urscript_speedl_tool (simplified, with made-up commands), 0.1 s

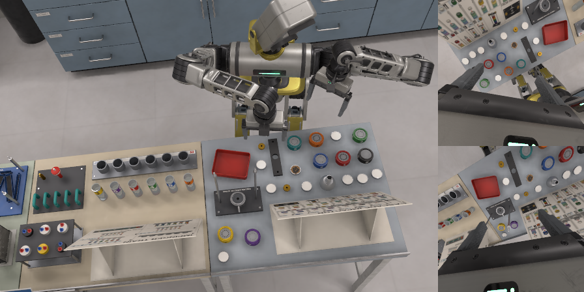R 44 1268 723, 0 100 0, 100 0 -10, 110. L 253 1291 849, -18 95 -25, -81 0 58, 110. Base. Camera 1625, -7 88 48, 100 8 0

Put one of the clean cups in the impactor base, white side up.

right: speedl(in_tool([0.000, 0.001, 0.068, 0.00, 0.00, 0.00]), a=5)
right: rq_move(0)
left: speedl(in_tool([-0.020, 0.000, 0.064, 0.00, 0.00, 0.00]), a=5)
left: rq_move(0)
set_base([0.000, 0.000, 0.00])
